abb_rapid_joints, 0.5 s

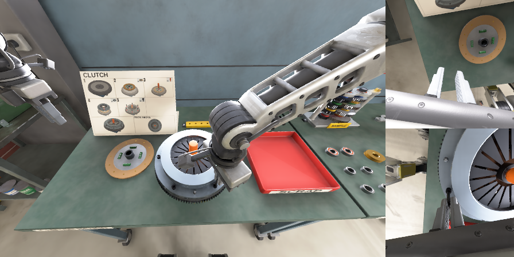R joints 118 20 -120 132 -82 63 -13, 275 -75 140, 2 -6 -100, 90 44 -1, 5. L joints 83 73 -68 95 -90 106 1, 418 418 232, -1 -1 -100, -34 -94 2, 24. Torso joints 465. Base. Head 0 45. Camera 121 0 490, 71 0 -71, 0 -100 0
T_ROB_R: MoveAbsJ [118.0,20.3,-119.6,132.3,-81.9,62.7,-13.0], vmax, fine, tool0;
T_ROB_R: g_MoveTo 5.4;
T_ROB_L: MoveAbsJ [83.1,73.0,-67.8,94.6,-89.9,105.9,1.4], vmax, fine, tool0;
T_ROB_L: g_MoveTo 23.7;
Set_torso [464.6];
Set_base [0.0,0.0,0.0];
Set_head [0.1,45.0];

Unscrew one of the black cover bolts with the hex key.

T_ROB_R: MoveAbsJ [122.2,23.2,-114.7,132.5,-74.5,66.9,-16.0], vmax, fine, tool0;
T_ROB_R: g_MoveTo 0.4;
T_ROB_L: MoveAbsJ [79.5,74.3,-64.4,95.1,-70.7,103.1,10.1], vmax, fine, tool0;
Set_base [0.0,0.1,0.0];
